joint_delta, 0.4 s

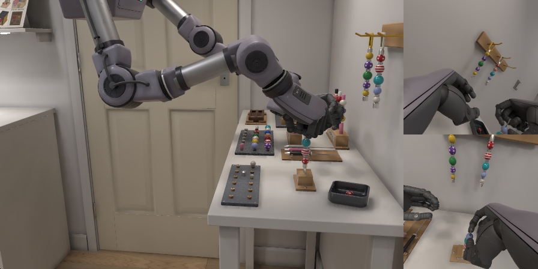R joints 14 14 96 26 -71 25, 571 -294 118, 5 44 -90, 97 -24 -7, 4, tips 16 32 108, 22 58 109, 5 44 69, -12 41 60, -27 39 55. L joints 42 -17 27 100 -43 -51, 619 -186 142, 0 -98 -19, -95 6 -29, 21, tips 15 -29 125, 22 -65 126, 5 -65 125, -12 -65 122, -32 -65 109. Torso joints 620. Base. Camera 481 -1140 338, -17 95 -25, 99 17 -2

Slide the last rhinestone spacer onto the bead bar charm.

R500500500500500500505t500497500i500505500m500500504r500499504l500499503 L500500500500500500499t500499500i500500500m500500500r500500500l500500500 B500500500
